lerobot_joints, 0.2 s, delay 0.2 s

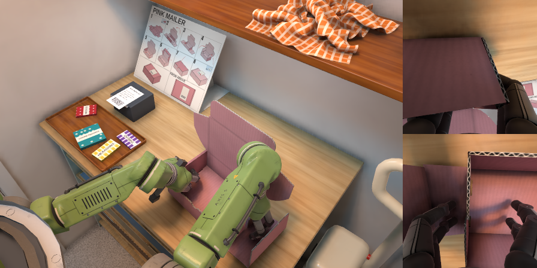R joints -8 -3 53 50 137 124 56, 524 -134 828, -1 0 -100, 1 100 0, 98, tips 18 -32 147, 18 81 139, -18 78 140, -18 -33 146. L joints -26 -11 17 99 132 87 86, 528 80 834, 62 11 -78, 3 99 17, 3, tips 19 21 144, 18 2 145, -18 5 142, -18 23 145. Torso joints 730. Base. Camera 147 -325 1580, 51 48 -71, 68 -73 0
{"right_j1.pos": -8.2, "right_j2.pos": -3.3, "right_j3.pos": 52.8, "right_j4.pos": 49.9, "right_j5.pos": 136.7, "right_j6.pos": 123.7, "right_j7.pos": 55.7, "right_grip.pos": 77, "right_thumb_x.pos": 18.2, "right_thumb_y.pos": -32.5, "right_thumb_z.pos": 146.7, "right_index_x.pos": 18.4, "right_index_y.pos": 81.2, "right_index_z.pos": 139.3, "right_middle_x.pos": -18.4, "right_middle_y.pos": 77.9, "right_middle_z.pos": 140.1, "right_ring_x.pos": -18.4, "right_ring_y.pos": -32.8, "right_ring_z.pos": 146.4, "left_j1.pos": -26.4, "left_j2.pos": -11.2, "left_j3.pos": 17.2, "left_j4.pos": 98.8, "left_j5.pos": 131.7, "left_j6.pos": 87.0, "left_j7.pos": 86.2, "left_grip.pos": 2, "left_thumb_x.pos": 18.6, "left_thumb_y.pos": 21.0, "left_thumb_z.pos": 144.5, "left_index_x.pos": 18.4, "left_index_y.pos": 2.0, "left_index_z.pos": 145.3, "left_middle_x.pos": -18.4, "left_middle_y.pos": 4.5, "left_middle_z.pos": 142.1, "left_ring_x.pos": -18.4, "left_ring_y.pos": 23.2, "left_ring_z.pos": 145.0, "t1.pos": 729.7, "forward.pos": 0.0, "left.pos": 0.0, "turn_left.pos": 0.0}

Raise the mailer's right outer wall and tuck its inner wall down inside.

{"right_j1.pos": -8.2, "right_j2.pos": -4.0, "right_j3.pos": 54.8, "right_j4.pos": 50.0, "right_j5.pos": 135.3, "right_j6.pos": 126.1, "right_j7.pos": 54.3, "right_grip.pos": 83, "right_thumb_x.pos": 18.2, "right_thumb_y.pos": -32.7, "right_thumb_z.pos": 146.7, "right_index_x.pos": 18.4, "right_index_y.pos": 89.1, "right_index_z.pos": 136.5, "right_middle_x.pos": -18.4, "right_middle_y.pos": 85.5, "right_middle_z.pos": 137.9, "right_ring_x.pos": -18.4, "right_ring_y.pos": -32.2, "right_ring_z.pos": 146.7, "left_j1.pos": -26.6, "left_j2.pos": -11.3, "left_j3.pos": 17.2, "left_j4.pos": 98.8, "left_j5.pos": 131.3, "left_j6.pos": 86.7, "left_j7.pos": 86.3, "left_grip.pos": 0, "left_thumb_x.pos": 18.4, "left_thumb_y.pos": -0.7, "left_thumb_z.pos": 134.2, "left_index_x.pos": 18.4, "left_index_y.pos": 33.0, "left_index_z.pos": 123.3, "left_middle_x.pos": -18.4, "left_middle_y.pos": 27.5, "left_middle_z.pos": 126.1, "left_ring_x.pos": -18.4, "left_ring_y.pos": -13.7, "left_ring_z.pos": 125.1, "t1.pos": 729.7, "forward.pos": 0.0, "left.pos": 0.1, "turn_left.pos": 0.0}
